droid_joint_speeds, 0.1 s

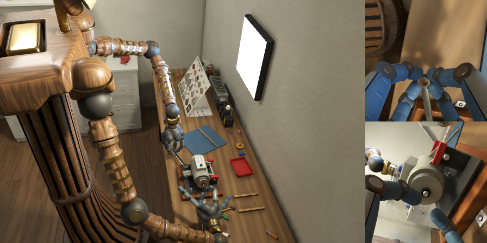R joints 86 34 -89 56 127 -95 88, 528 -343 927, 19 98 1, -41 9 -91, 25, tips 0 -22 163, 146 0 157, 0 23 163, -146 0 158. L joints 30 73 -127 110 58 -59 -36, 482 30 874, 0 -9 -100, 64 77 -7, 15, tips 0 15 177, 19 -1 177, 3 -20 178, -14 2 176. Torso joints 534. Base. Camera 76 -1170 2166, 27 72 -64, 94 -34 2

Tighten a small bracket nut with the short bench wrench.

[-0.05, 0.00, 0.02, -0.07, 0.01, -0.01, -0.04, 0.87, 0.000, 0.000, 0.000, 0.000, 0.000, 0.000, 0.000, 0.000, 0.000, 0.000, 0.000, 0.000, -0.11, 0.11, -0.07, -0.10, 0.14, 0.17, -0.24, 1.00, 0.000, 0.000, 0.000, 0.000, 0.000, 0.000, 0.000, 0.000, 0.000, 0.000, 0.000, 0.000, 0.013, 0.000, 0.000, 0.00]
